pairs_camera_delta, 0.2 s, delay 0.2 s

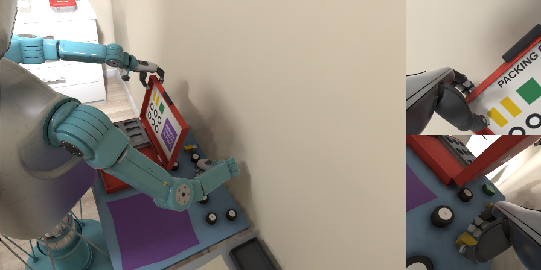R -5 187 1146, -16 68 72, -55 -67 50, 30, tips 15 24 124, 21 69 125, 4 69 125. L -220 -232 1170, 11 57 82, -88 44 -19, 50, tips 15 -14 124, 21 -79 125, 4 -79 125. Base. Camera 986, 16 -68 -72

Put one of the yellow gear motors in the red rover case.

R: position x=-1 y=+5 z=+5 rotation rx=+0.0 ry=+0.1 rz=-0.1 grip=-11 thumb thumb_x=+0 thumb_y=+7 thumb_z=-1 index index_x=+0 index_y=-6 index_z=+0 middle middle_x=+0 middle_y=-5 middle_z=+0 | L: position x=+0 y=+0 z=+0 grip=-1 thumb thumb_x=+0 thumb_y=+0 thumb_z=+0 index index_x=+0 index_y=+1 index_z=+0 middle middle_x=+0 middle_y=+0 middle_z=+0 | base forward=+0 left=+0 turn_left=+0.0
